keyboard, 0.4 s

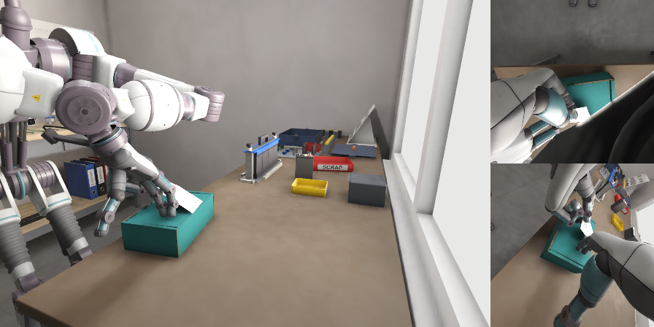R -223 267 528, 9 96 -26, 41 20 89, 119, tips 21 -29 142, 29 144 144, 6 146 144. L -217 237 678, 89 44 5, 43 -88 21, 0, tips 21 -51 152, 25 -66 154, 9 -56 78. Base. Camera 364, 0 26 97, 100 0 0

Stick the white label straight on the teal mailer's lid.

R> index 1 2 -1 L> a1 r19 w7 e8
